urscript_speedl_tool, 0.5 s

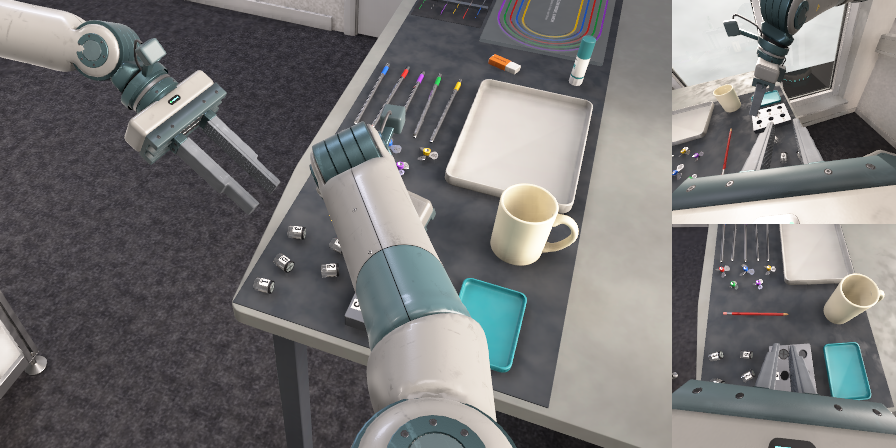R 81 657 585, 25 87 43, 84 3 -55, 18. L -99 582 587, 73 50 -47, -54 0 -84, 34. Camera 742, 0 74 68, 100 0 0

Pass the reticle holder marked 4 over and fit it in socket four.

speedl(in_tool([-0.005, 0.001, 0.016, -0.02, 0.00, -0.01]), a=5) # right
rq_move(255) # right
speedl(in_tool([-0.001, -0.001, -0.002, 0.00, 0.00, 0.00]), a=5) # left
rq_move(187) # left
